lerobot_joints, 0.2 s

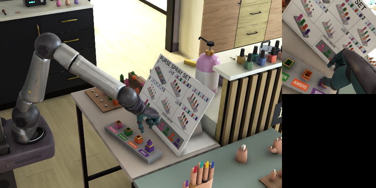R joints 33 23 -8 96 47 46 -82, 510 -241 116, 0 0 -100, 98 22 0, 17, tips 15 24 125, 15 69 125, 7 43 72, -10 40 63, -22 39 58. Torso joints 558. Base. Camera -84 -1344 1033, 39 76 -51, 89 -45 1
{"j1.pos": 33.1, "j2.pos": 23.2, "j3.pos": -8.1, "j4.pos": 96.4, "j5.pos": 47.2, "j6.pos": 46.1, "j7.pos": -81.9, "grip.pos": 18, "thumb_x.pos": 14.5, "thumb_y.pos": 24.2, "thumb_z.pos": 124.6, "index_x.pos": 14.9, "index_y.pos": 69.3, "index_z.pos": 125.4, "middle_x.pos": 6.5, "middle_y.pos": 43.1, "middle_z.pos": 71.8, "ring_x.pos": -10.0, "ring_y.pos": 39.6, "ring_z.pos": 62.9, "little_x.pos": -21.6, "little_y.pos": 39.0, "little_z.pos": 57.8, "t1.pos": 557.9, "forward.pos": 0.0, "left.pos": 0.0, "turn_left.pos": 0.0}

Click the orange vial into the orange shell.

{"j1.pos": 25.6, "j2.pos": 17.1, "j3.pos": -6.9, "j4.pos": 102.6, "j5.pos": 44.2, "j6.pos": 39.8, "j7.pos": -73.9, "grip.pos": 17, "thumb_x.pos": 14.7, "thumb_y.pos": 24.3, "thumb_z.pos": 124.6, "index_x.pos": 15.3, "index_y.pos": 69.3, "index_z.pos": 125.5, "middle_x.pos": 6.5, "middle_y.pos": 42.9, "middle_z.pos": 73.5, "ring_x.pos": -10.0, "ring_y.pos": 39.7, "ring_z.pos": 64.8, "little_x.pos": -21.6, "little_y.pos": 39.1, "little_z.pos": 59.3, "t1.pos": 557.9, "forward.pos": -0.1, "left.pos": 0.0, "turn_left.pos": 0.0}
